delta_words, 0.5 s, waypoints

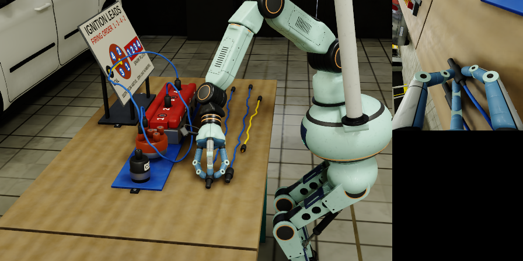R 17 749 1324, -5 66 -75, 5 75 66, 17, tips 0 -14 143, 17 7 145, -16 6 144. Base. Camera 770, -1 42 91, 100 3 0

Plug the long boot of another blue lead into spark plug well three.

R up 33 away 2 tipaway 1 ccw 2 close 2t500520488i464483472m534487476
